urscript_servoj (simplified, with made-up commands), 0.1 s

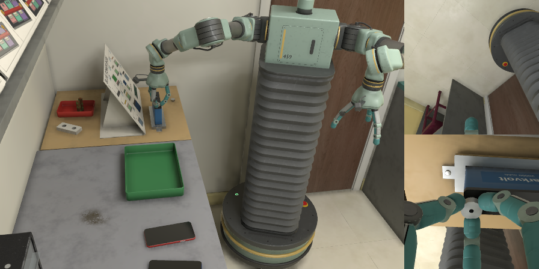R joints 105 15 111 111 65 71 -136, 275 -568 117, 0 -2 -100, -99 11 0, 16, tips 0 -16 146, 14 8 146, -14 8 146. L joints 98 36 -86 91 -126 122 -77, 533 198 258, 0 0 -100, 0 -100 0, 142, tips 0 82 147, 71 -41 147, -71 -41 147. Torso joints 479. Base. Camera 1713 -145 929, -83 -13 -54, -18 98 3
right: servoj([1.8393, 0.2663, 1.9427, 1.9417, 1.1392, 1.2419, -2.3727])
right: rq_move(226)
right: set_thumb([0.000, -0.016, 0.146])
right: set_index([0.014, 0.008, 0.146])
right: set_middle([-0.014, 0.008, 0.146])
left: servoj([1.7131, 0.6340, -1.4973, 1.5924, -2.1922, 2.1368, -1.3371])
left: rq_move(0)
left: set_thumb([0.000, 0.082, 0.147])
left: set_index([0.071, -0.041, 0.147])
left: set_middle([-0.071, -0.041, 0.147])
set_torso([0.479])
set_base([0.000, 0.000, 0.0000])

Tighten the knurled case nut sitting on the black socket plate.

right: servoj([1.8245, 0.2621, 1.9329, 1.9441, 1.1499, 1.2644, -2.2847])
right: rq_move(253)
right: set_thumb([0.000, -0.009, 0.143])
right: set_index([0.003, 0.002, 0.141])
right: set_middle([-0.004, 0.003, 0.141])
set_base([0.000, 0.000, 0.0003])
